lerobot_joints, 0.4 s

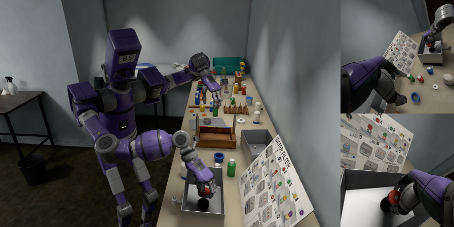R joints 98 6 -69 68 37 -77 52, 646 54 141, 1 0 -100, 100 10 1, 40, tips 15 19 124, 24 74 125, 6 75 125, -10 44 55. L joints 86 93 -25 130 91 -87 39, 380 335 344, 0 0 -100, -100 -1 0, 63, tips 15 -8 124, 24 -86 126, 6 -85 125, -10 -40 66. Torso joints 436. Base. Camera 1171 -439 818, -75 50 -43, 57 82 -4
{"right_j1.pos": 97.6, "right_j2.pos": 5.7, "right_j3.pos": -68.5, "right_j4.pos": 68.4, "right_j5.pos": 36.9, "right_j6.pos": -76.9, "right_j7.pos": 52.2, "right_grip.pos": 42, "right_thumb_x.pos": 15.0, "right_thumb_y.pos": 19.2, "right_thumb_z.pos": 124.3, "right_index_x.pos": 23.8, "right_index_y.pos": 74.1, "right_index_z.pos": 125.1, "right_middle_x.pos": 6.0, "right_middle_y.pos": 74.8, "right_middle_z.pos": 125.1, "right_ring_x.pos": -10.2, "right_ring_y.pos": 43.6, "right_ring_z.pos": 55.4, "left_j1.pos": 85.8, "left_j2.pos": 93.4, "left_j3.pos": -25.3, "left_j4.pos": 129.7, "left_j5.pos": 91.1, "left_j6.pos": -86.8, "left_j7.pos": 38.8, "left_grip.pos": 65, "left_thumb_x.pos": 15.0, "left_thumb_y.pos": -7.9, "left_thumb_z.pos": 124.4, "left_index_x.pos": 23.8, "left_index_y.pos": -85.8, "left_index_z.pos": 125.9, "left_middle_x.pos": 6.1, "left_middle_y.pos": -85.5, "left_middle_z.pos": 125.3, "left_ring_x.pos": -10.1, "left_ring_y.pos": -40.2, "left_ring_z.pos": 66.0, "t1.pos": 435.6, "forward.pos": 0.0, "left.pos": 0.0, "turn_left.pos": 0.0}

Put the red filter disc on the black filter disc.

{"right_j1.pos": 93.4, "right_j2.pos": 5.4, "right_j3.pos": -69.9, "right_j4.pos": 66.6, "right_j5.pos": 33.6, "right_j6.pos": -72.6, "right_j7.pos": 53.0, "right_grip.pos": 27, "right_thumb_x.pos": 15.9, "right_thumb_y.pos": 35.2, "right_thumb_z.pos": 120.7, "right_index_x.pos": 23.0, "right_index_y.pos": 67.5, "right_index_z.pos": 124.1, "right_middle_x.pos": 5.9, "right_middle_y.pos": 65.8, "right_middle_z.pos": 122.4, "right_ring_x.pos": -10.1, "right_ring_y.pos": 43.6, "right_ring_z.pos": 55.4, "left_j1.pos": 85.8, "left_j2.pos": 93.4, "left_j3.pos": -25.3, "left_j4.pos": 129.7, "left_j5.pos": 91.1, "left_j6.pos": -86.7, "left_j7.pos": 38.8, "left_grip.pos": 65, "left_thumb_x.pos": 15.1, "left_thumb_y.pos": -7.6, "left_thumb_z.pos": 124.4, "left_index_x.pos": 23.8, "left_index_y.pos": -85.9, "left_index_z.pos": 125.9, "left_middle_x.pos": 6.1, "left_middle_y.pos": -85.6, "left_middle_z.pos": 125.3, "left_ring_x.pos": -10.1, "left_ring_y.pos": -40.1, "left_ring_z.pos": 65.4, "t1.pos": 435.5, "forward.pos": 0.0, "left.pos": 0.0, "turn_left.pos": 0.0}
